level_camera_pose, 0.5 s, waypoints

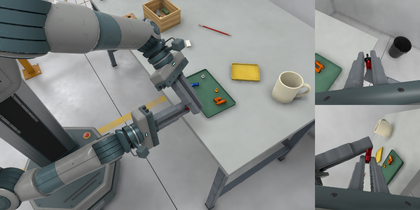R 33 619 416, 84 9 54, 8 96 -28, 12. L 68 603 403, 53 72 -45, -46 -21 -87, 15. Camera 771, -7 82 57, 100 8 0
R508655354584509554508596472012 L517651351553572455454479413015

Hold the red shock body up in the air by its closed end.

R508655354584509554508596473000 L517651351553572455454479413030
